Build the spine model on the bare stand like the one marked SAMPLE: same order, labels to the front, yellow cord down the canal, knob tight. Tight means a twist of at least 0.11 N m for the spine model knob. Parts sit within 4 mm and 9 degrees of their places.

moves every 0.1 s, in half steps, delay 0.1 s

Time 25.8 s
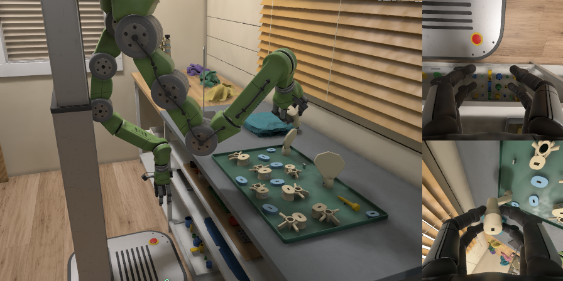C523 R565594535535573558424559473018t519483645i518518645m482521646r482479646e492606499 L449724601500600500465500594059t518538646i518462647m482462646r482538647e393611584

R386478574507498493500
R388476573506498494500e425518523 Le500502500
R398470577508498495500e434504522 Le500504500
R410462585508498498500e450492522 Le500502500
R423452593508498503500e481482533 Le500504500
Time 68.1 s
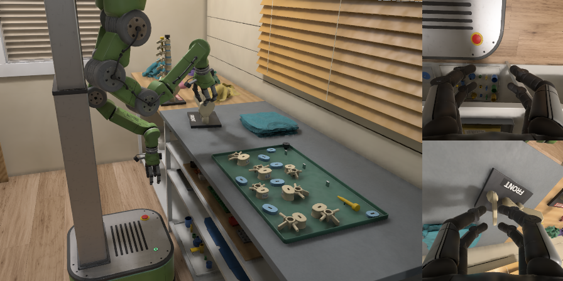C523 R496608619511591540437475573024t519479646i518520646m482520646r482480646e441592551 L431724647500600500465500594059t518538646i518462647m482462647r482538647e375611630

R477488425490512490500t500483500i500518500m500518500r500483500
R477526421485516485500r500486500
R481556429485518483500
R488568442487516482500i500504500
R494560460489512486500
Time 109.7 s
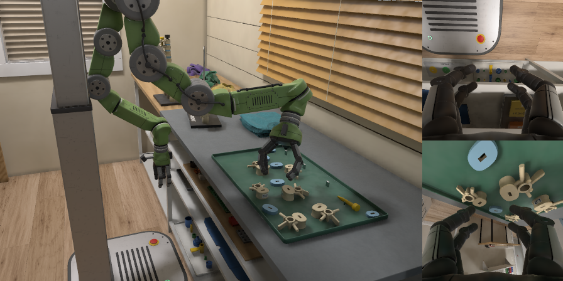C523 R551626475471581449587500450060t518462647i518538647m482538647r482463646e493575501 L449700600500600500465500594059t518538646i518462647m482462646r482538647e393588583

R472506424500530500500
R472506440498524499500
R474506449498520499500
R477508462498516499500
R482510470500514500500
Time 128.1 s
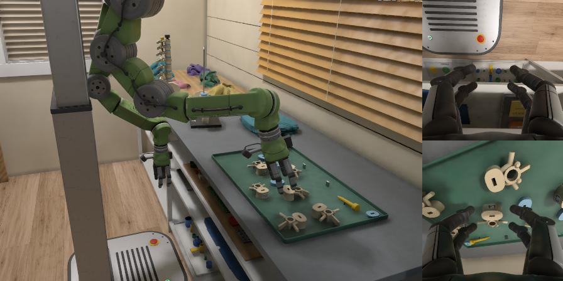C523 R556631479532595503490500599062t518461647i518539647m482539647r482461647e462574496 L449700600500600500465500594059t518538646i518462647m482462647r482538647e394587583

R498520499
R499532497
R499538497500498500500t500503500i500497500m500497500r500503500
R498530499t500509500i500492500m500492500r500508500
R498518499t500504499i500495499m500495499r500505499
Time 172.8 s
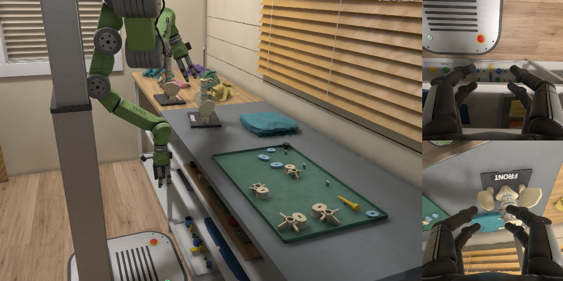C523 R485590624540592502495500600056t518464646i518535646m482535646r482464646e456556553 L449700600500600500465500594059t518538646i518462647m482462646r482538647e394587583

R567528387497518497500
R567530387497520497500
R568532388497522497500
R570536391495524496500
R574538395496526494500e511526435
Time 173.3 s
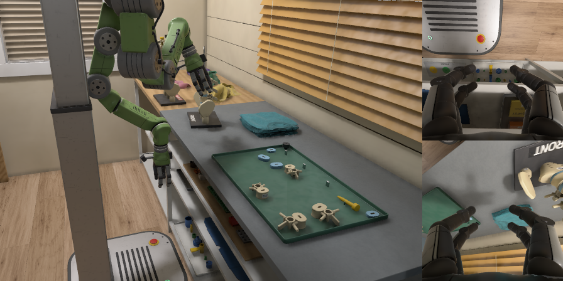C523 R501597598542591495511501599058t518463646i518537646m482537646r482463646e460568531 L449700600500600500465500594059t518538646i518462647m482462646r482538647e394587583

R580540397496530494500e511524439
R585544404498532495500
R589546412496534494500
R594546419496534494500
R599546423496536494500
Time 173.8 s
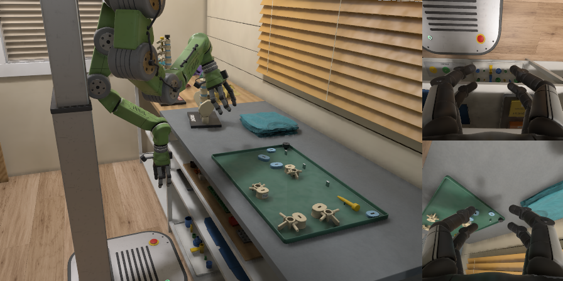C523 R526610572542589479541502591058t518463646i518537646m482537646r482463646e464574520 L449700600500600500465500594059t518538646i518462647m482462646r482538647e394587583

R601546424498536495500
R603542423499534493500
R599540419497534492500
R591538416496534494500
R578534412498532495500
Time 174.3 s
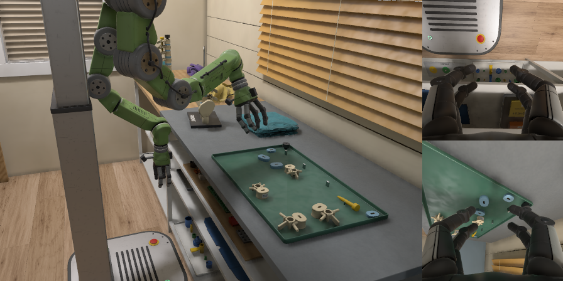C523 R549620554537586466565502576058t518463646i518537646m482537646r482463646e474577520 L449700600500600500465500594059t518538646i518462647m482462646r482538647e394587583

R566530409499530493500
R548526414498524495500
R534520421498520495500
R521516433497518497500
R510516441497514497500
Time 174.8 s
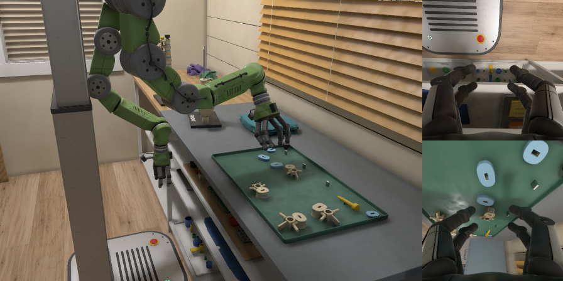C523 R561626532531585457580501559058t518463646i518537646m482537646r482463646e479579516 L449700600500600500465500594059t518538646i518462647m482462647r482538647e394587583

R507514455499510497500
R502516466499508497500
R500514480
R500510489500502500500
R500504496
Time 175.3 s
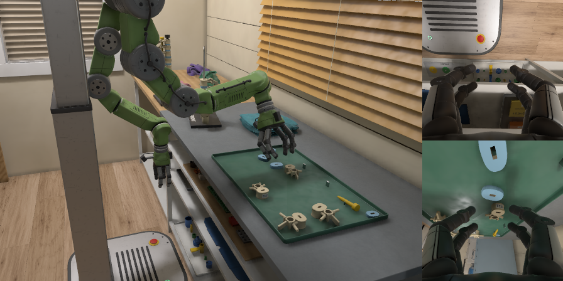C523 R563630525529584454584500554058t518463646i518537646m482537646r482463646e478580513 L449700600500600500465500594059t518538646i518462647m482462647r482538647e394587583

hold
hold
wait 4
R497500501
hold
hold
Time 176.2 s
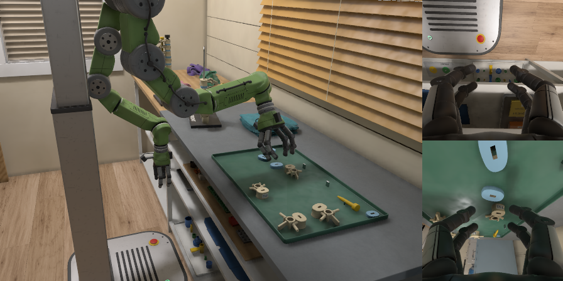C523 R563630525529584454584500554058t518463646i518537646m482537646r482463646e478580513 L449700600500600500465500594059t518538646i518462647m482462647r482538647e394587583

hold
R499508502
R499520502
R499532502
R499536502t500502500i500497500m500497500r500502500
R497530501t500508500i500495500m500495500r500505500
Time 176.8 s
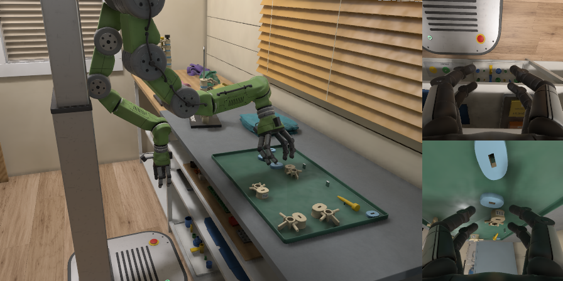C523 R563637525529584454584500554058t518463646i518537646m482537646r482463646e479581514 L449700600500600500465500594059t518538646i518462647m482462646r482538647e394587583

R498518499t500505500
Rt500505500i500495500m500495500r500505500
R496504498t500504500i500495500m500496500r500505500
Rm500496500
Rm500497500r500504500
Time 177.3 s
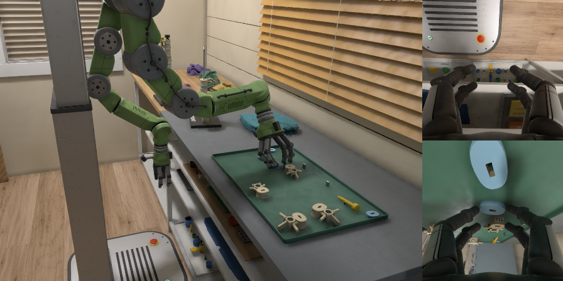C523 R563639526530584455584499554045t518471646i518532646m482530646r482470646e479581514 L449700600500600500465500594059t518538646i518462647m482462646r482538647e394587583

Ri500499500m500499500r500501500
Rt500512497i500482496m500483496r500517496
Rt500523492i500467489m500469488r500531488
R495494496t500525490i500463485m500467485r500533485
R496480498t500518493i500471490m500486494r500514494
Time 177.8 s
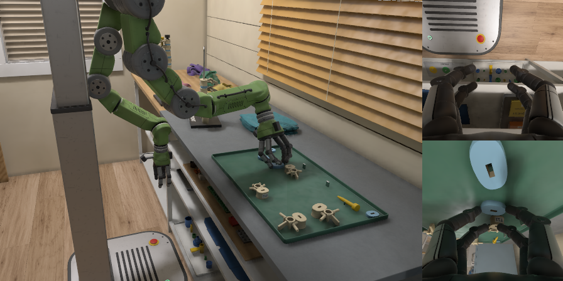C523 R563638526530584455584500555039t518474646i518529646m482506638r482494638e479581514 L449700600500600500465500594059t518538646i518462647m482462647r482538647e394587583

R496456509498496499500t500515496i500478494m500502503r500497503
R490436522500492500500t501507499i500488498m500512506r500488506
R483418538499484502500t501501501i500498500m500519507r500481507
R479408558499476502500e492476514 Le501500498
R473406576499470502500e494474519
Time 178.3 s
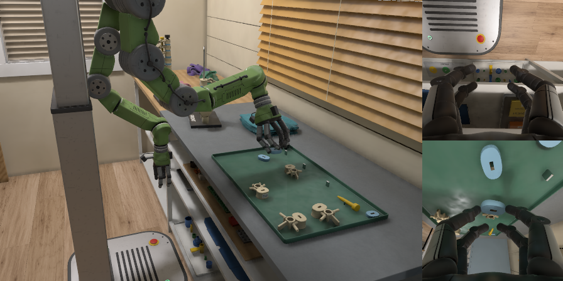C523 R560621534535584458577500564042t519472647i518531646m482521646r482479646e476578515 L449700600500600500465500594059t518538646i518462647m482462646r482538647e394587583

R469408587499466502500i500497500e492472523 Le502500501
R465408594499462502500
R464410598499462502500
R463412600499462502500
R461414599499464502500
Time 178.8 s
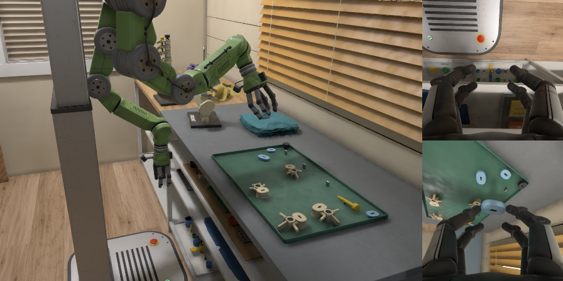C523 R551597559546584472551501586043t519473647i518531647m482525646r482475646e475571522 L449700600500600500465500594059t518538646i518462647m482462646r482538647e394587583

R459418600499464502500
R458420602501464503500
R455424603502464501500
R453424602502464501500
R449428602502464501500
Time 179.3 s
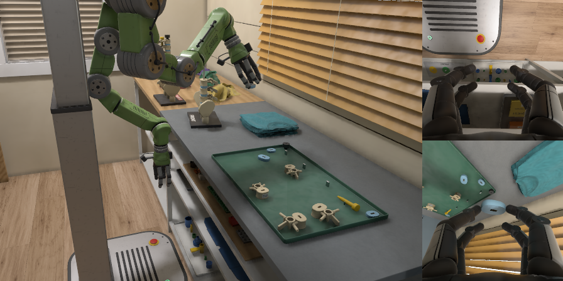C523 R539575590552585489518502598043t519473647i518531647m482525646r482475646e474560535 L449700600500600500465500594059t518538646i518462647m482462647r482538647e394587583

R445432600502466501500
R441436601502466501500e487450551 Le498500499
R438438602503466499500
R436440601503466499500
R433444598503468499500
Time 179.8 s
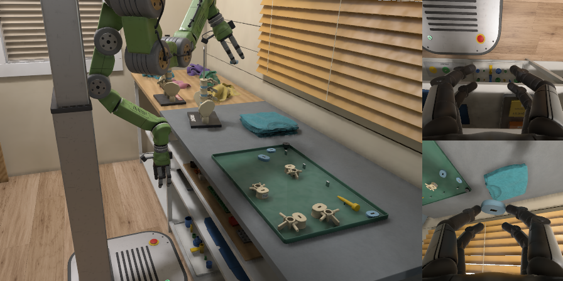C523 R525560615553585504490502600043t519473647i518531647m482525646r482475646e471547550 L449700600500600500465500594059t518538646i518462647m482462647r482538647e394587583

R431446594503468499500
R431452588503470499500
R438460578503474499500
R444466567503478499500
R451472553504482500500
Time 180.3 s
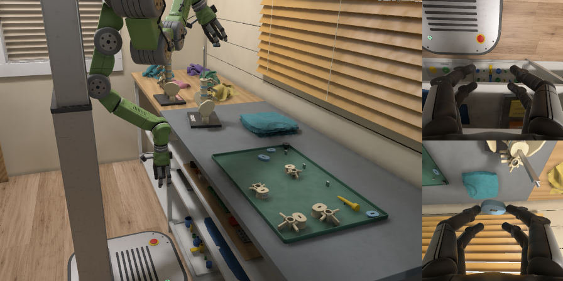C523 R506548640551584518465501593043t519473647i518531647m482525646r482475646e465536563 L449700600500600500465500594059t518538646i518462647m482462647r482538647e394587583

R457476544504484502500
R464482537502486501500
R469486530503488499500
R475494522503492499500
R482500516502494501500
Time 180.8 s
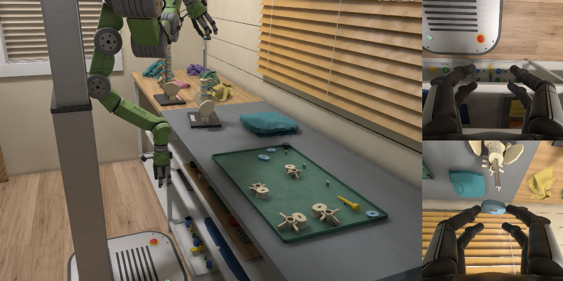C523 R498545648549584524456500590043t519473647i518531647m482525646r482475646e461532568 L449700600500600500465500594059t518538646i518462647m482462647r482538647e394587583

R490506509
R496510500
R499508497501498498500
R500506496
hold
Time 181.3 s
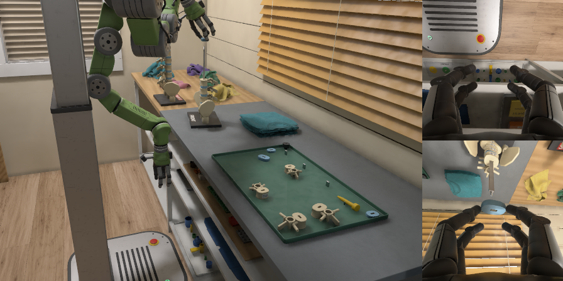C523 R497547650549584525454500589043t519473647i518531647m482525646r482475646e460533568 L449700600500600500465500594059t518538646i518462647m482462647r482538647e394587583

R499498497
hold
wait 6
R500498496
hold
R498498495
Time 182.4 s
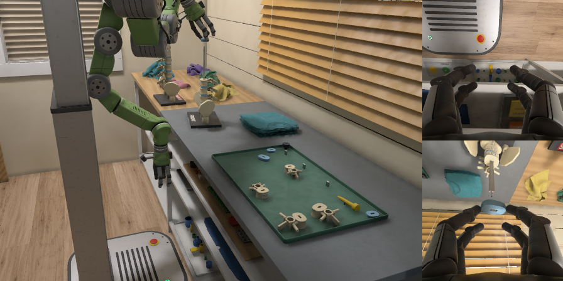C523 R497547650549584525454500589043t519473647i518531647m482525646r482475646e460533568 L449700600500600500465500594059t518538646i518462647m482462647r482538647e394587583

hold
hold
R498508495500496500500
R497518492500494500500
R499526493501494498500
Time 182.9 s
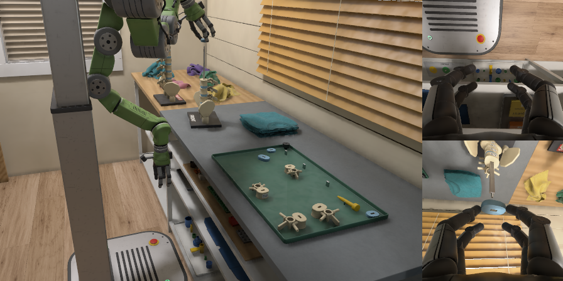C523 R497549649548584526452500588043t519473647i518531647m482525646r482475646e460536566 L449700600500600500465500594059t518538646i518462647m482462646r482538647e394587583

R498526495501496498500
R498522495
R499510497
R499504497
hold
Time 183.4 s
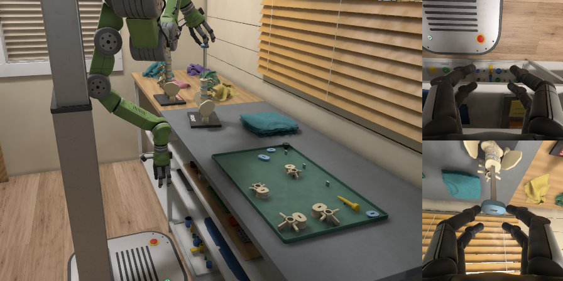C523 R497553649548583527450500587043t519473647i518531647m482525646r482475646e460540565 L449700600500600500465500594059t518538646i518462647m482462647r482538647e394587583

hold
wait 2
R499504497
R499512497
R499532497
R499554497
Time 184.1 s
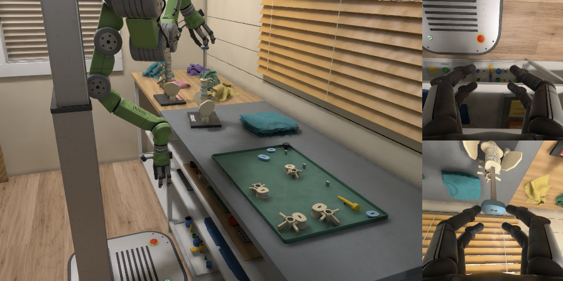C523 R497557649548583527450500587043t519473647i518531647m482525646r482475646e460542564 L449700600500600500465500594059t518538646i518462647m482462647r482538647e394587583

R500574496e496540483
R499584497e498540480
R499588497
R499586497
R497578497
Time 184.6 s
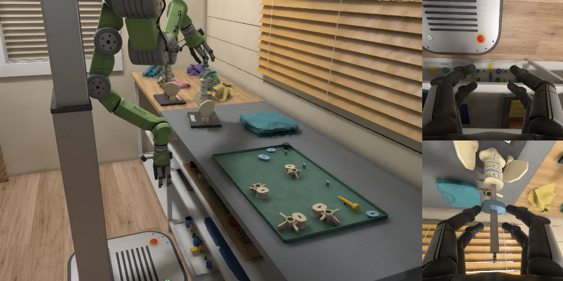C523 R497579649548583527451501587043t519473647i518531647m482525646r482475646e460553560 L449700600500600500465500594059t518538646i518462647m482462647r482538647e394587583

R497566497
R499542497
R500520496t500502500i500497500
R500506496t500501500i500499500
Rt500499500i500501500
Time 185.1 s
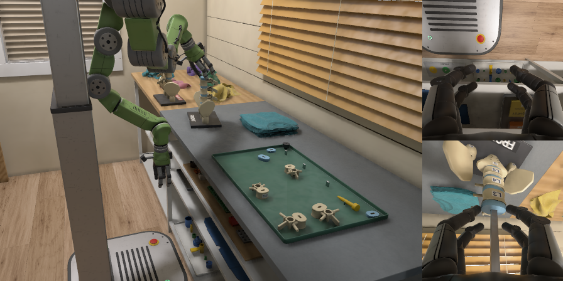C523 R497589649548583527450500587043t519473647i518532647m482525646r482475646e459557557 L449700600500600500465500594059t518538646i518462647m482462646r482538647e394587583

R499500497t500498500i500501500m500502500r500498500
Rt500497500i500502500m500503500r500497500
Rt500497500i500503500m500504500r500496500
Rt500494500i500506500m500507500r500493500
Rt500494499m500508500r500492500
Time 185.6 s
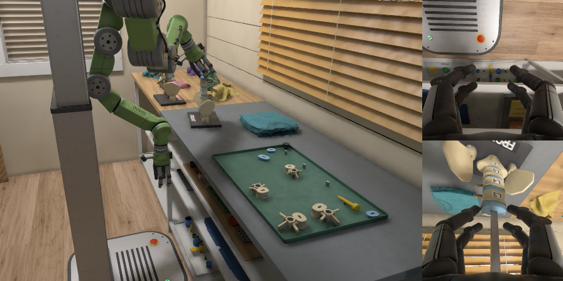C523 R497589649548583527450500587050t519469647i518535647m482529646r482471646e459557557 L449700600500600500465500594059t518538646i518462647m482462646r482538647e394587583

Ri500502499
Ri500499499
Ri500498500
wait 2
R488494493
R476488485
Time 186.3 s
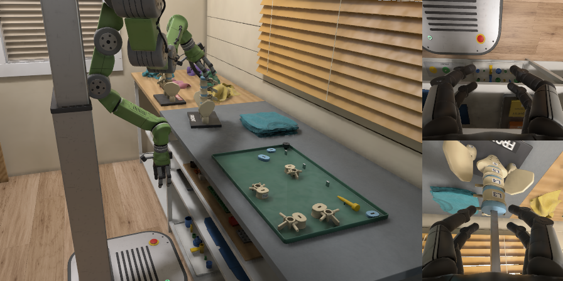C523 R497589649548583527450500587056t519464646i518536647m482535646r482465646e459558557 L449700600500600500465500594059t518538646i518462647m482462647r482538647e394587583

R457480473
R442474462
R441472450
R454474441498504499500m500501500r500499500
R487484429498508499500
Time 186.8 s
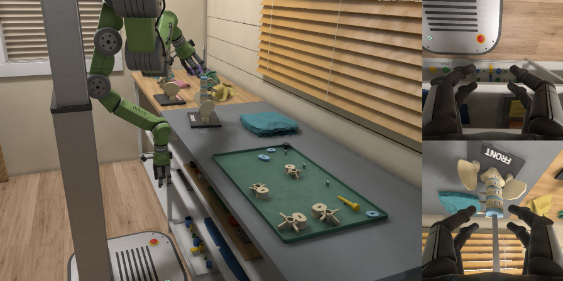C523 R484583638548583527451500587056t519464646i518536647m482535646r482465646e453561550 L449700600500600500465500594059t518538646i518462647m482462646r482538647e394587583

R526496420497512501500
R562508413496516500500
R584516408496518500500
R592520405496520500500
R592520400496520498500
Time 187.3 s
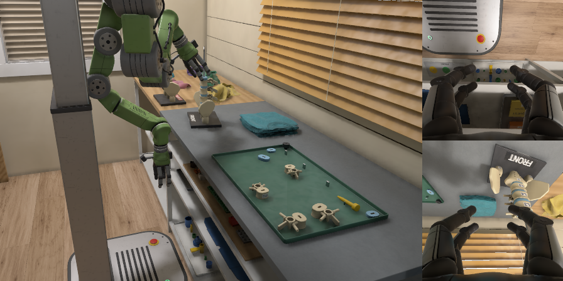C523 R497585618551584521461501592056t519464646i518536647m482536646r482464646e458568535 L449700600500600500465500594059t518538646i518462647m482462646r482538647e394587583

R590522399496522498500
R586522398496524498500
R585524395496524500500
R583526394496524500500e512514448
R581526394497526501500e508512451
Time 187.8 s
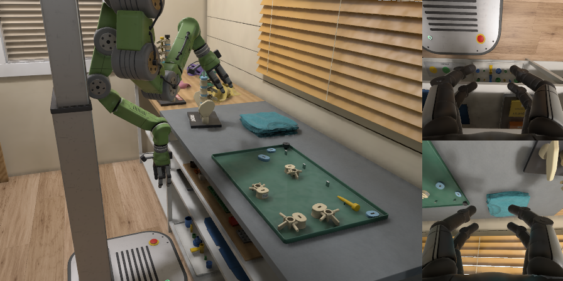C523 R520591591553584509479503598056t519464646i518536647m482536646r482464646e463573520 L449700600500600500465500594059t518538646i518462647m482462647r482538647e394587583

R579526393498528499500e508512458
R578528392498528499500e505512463
R577530394497528501500
R575530393497528501500
R576530391497530501500
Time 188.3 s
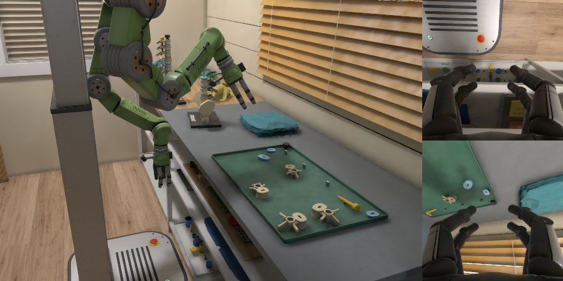C523 R542599561552585494505504600056t519464646i518536647m482536646r482464646e464576511 L449700600500600500465500594059t518538646i518462647m482462646r482538647e394587583

R574532390498530499500
R572530390500530500500
R568530388500530500500
R567530387500530500500
R564532384499530502500
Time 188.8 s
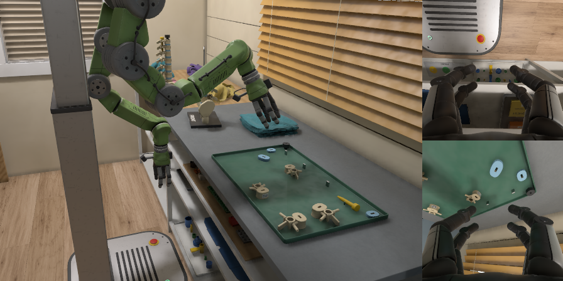C523 R559606534548586482529504596056t519464646i518536647m482536646r482464646e469579507 L449700600500600500465500594059t518538646i518462647m482462646r482538647e394587583

R560530382502530501500
R553528379502530501500
R547528377500528500500
R542528374501528498500
R536528374503528499500
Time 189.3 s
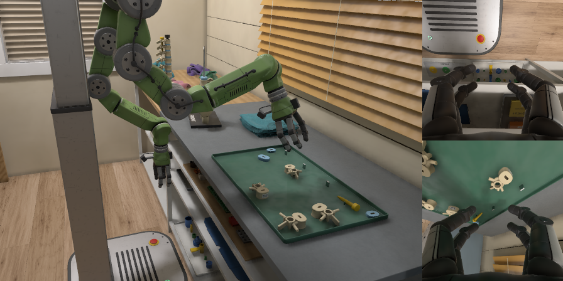C523 R574615503540587472552504585056t519464646i518536647m482536646r482464646e477579503 L449700600500600500465500594059t518538646i518462647m482462646r482538647e394587583

R528524375503528499500
R522522381501526498500
R514520393501522498500
R507518405501520498500
R501512422501516498500
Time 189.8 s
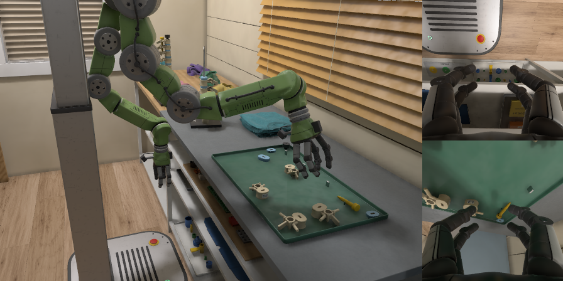C523 R580621473533588466570501571056t519464646i518536647m482536646r482464646e484579496 L449700600500600500465500594059t518538646i518462647m482462646r482538647e394587583

R498510434501514498500
R496510444501512498500
R496512450500510500500
R496512459500508500500
R497514468501506498500
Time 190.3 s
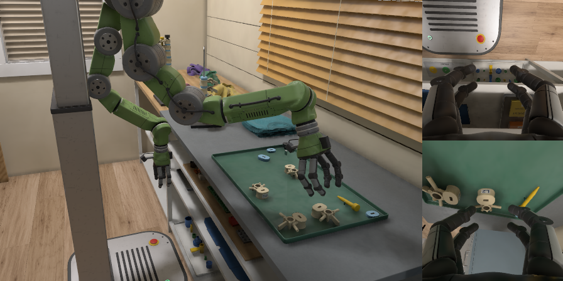C523 R580625457529588463578501563056t519464646i518536647m482536646r482464646e487578492 L449700600500600500465500594059t518538646i518462647m482462647r482538647e394587583

R498512480501504498500
R498508490
R497504497
hold
hold
